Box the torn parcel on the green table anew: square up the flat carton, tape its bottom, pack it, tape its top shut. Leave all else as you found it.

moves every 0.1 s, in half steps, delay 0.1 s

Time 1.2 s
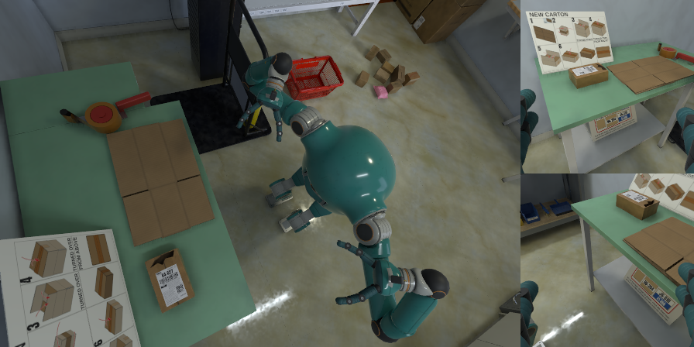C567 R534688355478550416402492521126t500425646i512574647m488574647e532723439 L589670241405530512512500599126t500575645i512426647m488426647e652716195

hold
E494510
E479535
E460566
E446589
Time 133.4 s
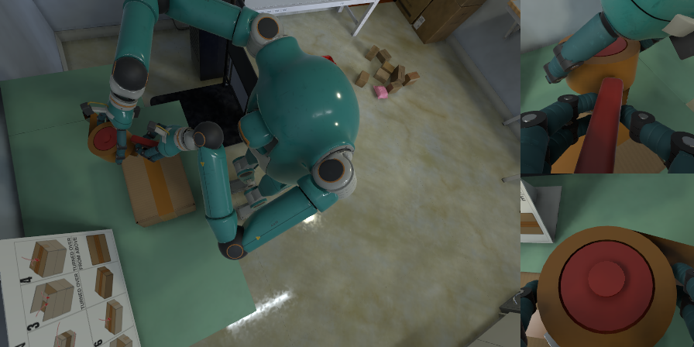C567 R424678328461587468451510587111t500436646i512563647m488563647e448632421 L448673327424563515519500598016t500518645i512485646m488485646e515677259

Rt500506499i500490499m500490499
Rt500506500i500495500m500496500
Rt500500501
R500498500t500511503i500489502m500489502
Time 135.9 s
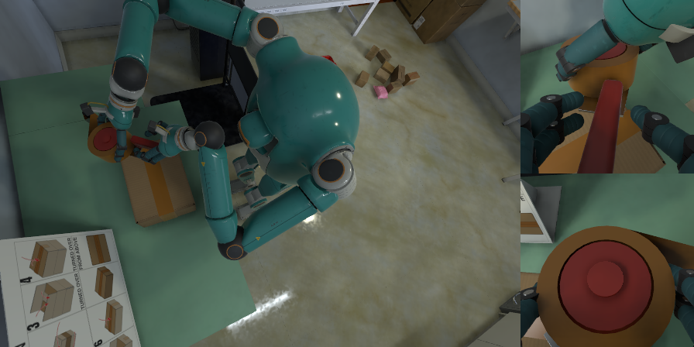C567 R424678328461587468451510587099t500440646i512556647m488557647e448632421 L450669326424563515519500598052t500535646i512466647m488466647e514675259

R500498504 L536458464500504500500
R492500514500492500500 L545472443500508500500
R481500527499484502500 L554484428500512500500e561502433
R470506548496474505500 L559490417498514499500e582506425
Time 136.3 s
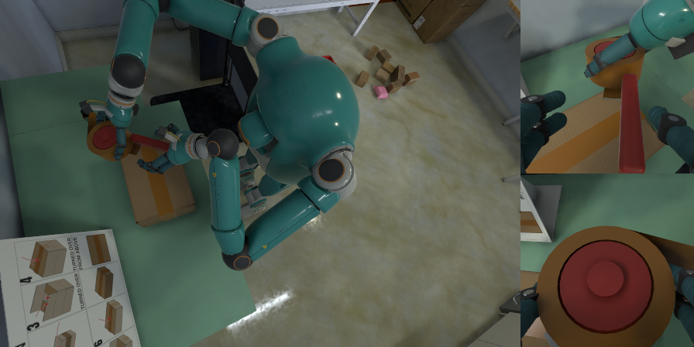C567 R422678331463586466446510584099t500440646i512556647m488557647e448633425 L459662314425563519525500597078t500548646i512453647m488453647e521674249

R460508565494466508500 L563494412498514499500i500499500e596510427
R451510575496460509500 L564496410500514500500
R449514576496458509500 L562498410501514498500
R448512577496456509500 L561496409499514497500
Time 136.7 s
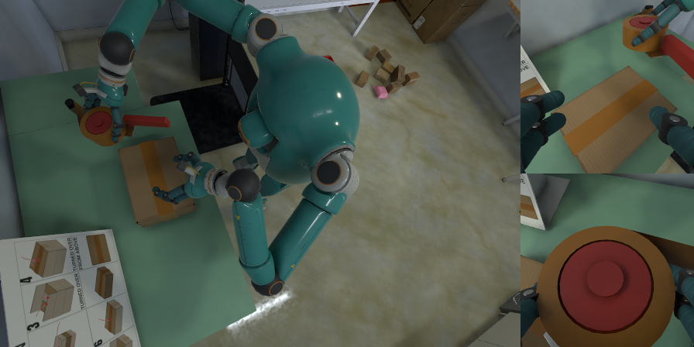C567 R414680344468583455427509568099t500440646i512556647m488557647e453634439 L471661298427563526534500594079t500549646i512452647m488453647e538676237

R447512579496456509500 L563496408498514499500
R448512577496456509500 L563496408500514500500
R449512576495456511500 L562496410500516500500e596518491
R449514574495458511500 L563496408498516499500e581518499
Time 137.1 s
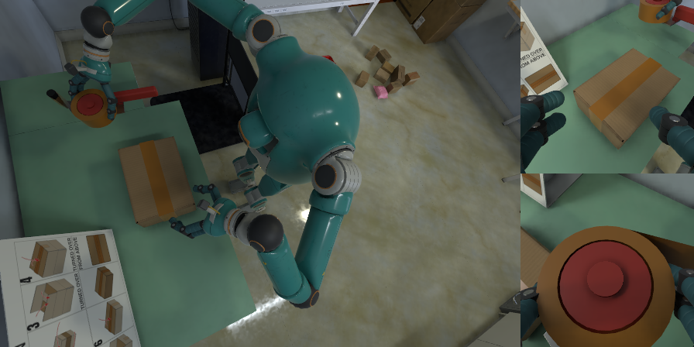C567 R402684362481579442407505537099t500440646i512556647m488557647e460638454 L486660276431563535545500589079t500549646i512452647m488453647e567680229

R452522568496460509500 L558498414499514497500e567514502
R463540554497468507500 L535498446
R477560538499478506500 L511500481
R486580522501488503500
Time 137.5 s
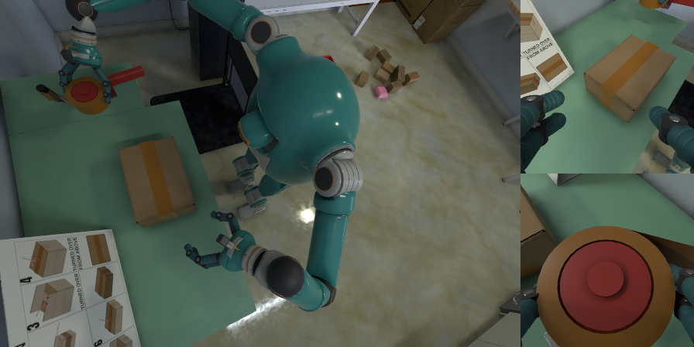C567 R394692374491577436401500514099t500440646i512556647m488557647e460645454 L494659264434564539551500586079t500549646i512452647m488453647e577681229

R494592508e496538489
R500600500 L500502500500500500500
R502594501502500501500
R502558501
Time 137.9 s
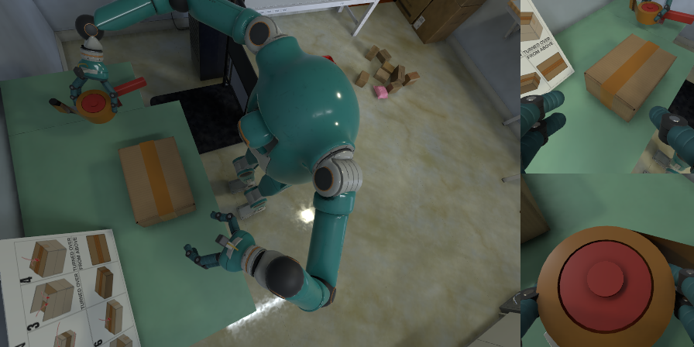C567 R393713375493577436401500512099t500440646i512556647m488557647e459655451 L494660264434564539551500586079t500549646i512452647m488453647e577681229

R501518503
hold
R502498501
R501498498500500500500
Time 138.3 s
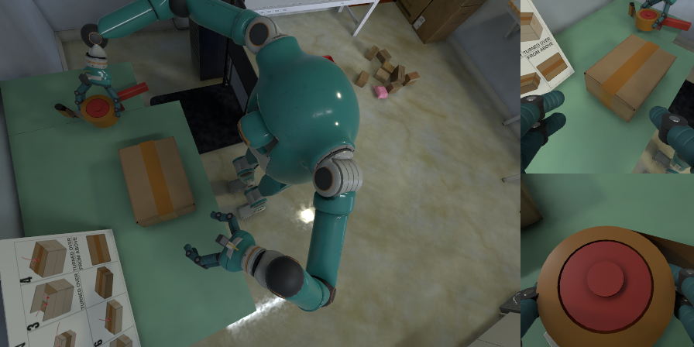C567 R393715375492577436401500512099t500440646i512556647m488557647e460656451 L494660264434564539551500586079t500549646i512452647m488453647e577681229

hold
hold
R500496500
hold
R500496500
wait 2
R500522500
